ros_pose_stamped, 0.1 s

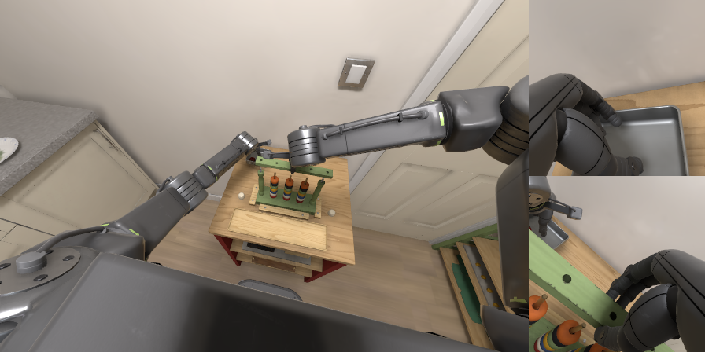R 484 -1 1040, 0 0 -100, 100 -1 0, 23, tips 12 21 105, 20 57 105, 6 57 105, -8 36 47, -18 35 43. L 696 161 847, 13 -28 -95, -91 -42 0, 23, tips 12 -15 105, 13 -63 105, 5 -37 62, -8 -34 55, -18 -33 50. Base. Head 12 54. Camera 127 15 1467, 57 12 -81, 21 -98 0
right_pose: {position: {x: 0.4841, y: -0.0010, z: 1.0401}, orientation: {x: -0.710, y: -0.704, z: -0.003, w: 0.001}}
right_gripper: {position: 0.0233}
right_thumb: {thumb_x: 0.0124, thumb_y: 0.0213, thumb_z: 0.1047}
right_index: {index_x: 0.0202, index_y: 0.0568, index_z: 0.1050}
right_middle: {middle_x: 0.0056, middle_y: 0.0575, middle_z: 0.1054}
right_ring: {ring_x: -0.0082, ring_y: 0.0364, ring_z: 0.0468}
right_little: {little_x: -0.0182, little_y: 0.0350, little_z: 0.0425}
left_pose: {position: {x: 0.6957, y: 0.1609, z: 0.8469}, orientation: {x: 0.833, y: -0.530, z: 0.133, w: 0.083}}
left_gripper: {position: 0.0226}
left_thumb: {thumb_x: 0.0123, thumb_y: -0.0147, thumb_z: 0.1046}
left_index: {index_x: 0.0125, index_y: -0.0633, index_z: 0.1054}
left_middle: {middle_x: 0.0051, middle_y: -0.0365, middle_z: 0.0623}
left_ring: {ring_x: -0.0082, ring_y: -0.0338, ring_z: 0.0555}
left_little: {little_x: -0.0180, little_y: -0.0328, little_z: 0.0499}
base: {forward: 0.0000, left: 0.0000, turn_left: 0.000}
head: {pan: 0.210, tilt: 0.944}

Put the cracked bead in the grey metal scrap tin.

right_pose: {position: {x: 0.4838, y: -0.0007, z: 1.0406}, orientation: {x: -0.710, y: -0.704, z: -0.003, w: 0.000}}
right_gripper: {position: 0.0084}
right_thumb: {thumb_x: 0.0138, thumb_y: 0.0364, thumb_z: 0.1006}
right_index: {index_x: 0.0191, index_y: 0.0488, index_z: 0.1028}
right_middle: {middle_x: 0.0055, middle_y: 0.0513, middle_z: 0.1035}
right_ring: {ring_x: -0.0083, ring_y: 0.0365, ring_z: 0.0466}
right_little: {little_x: -0.0179, little_y: 0.0350, little_z: 0.0426}
left_pose: {position: {x: 0.6757, y: 0.1691, z: 0.8918}, orientation: {x: 0.817, y: -0.557, z: 0.127, w: 0.078}}
left_thumb: {thumb_x: 0.0124, thumb_y: -0.0148, thumb_z: 0.1047}
left_index: {index_x: 0.0124, index_y: -0.0633, index_z: 0.1054}
left_middle: {middle_x: 0.0047, middle_y: -0.0369, middle_z: 0.0616}
left_ring: {ring_x: -0.0083, ring_y: -0.0337, ring_z: 0.0550}
left_little: {little_x: -0.0173, little_y: -0.0329, little_z: 0.0493}
base: {forward: 0.0000, left: -0.0002, turn_left: 0.000}
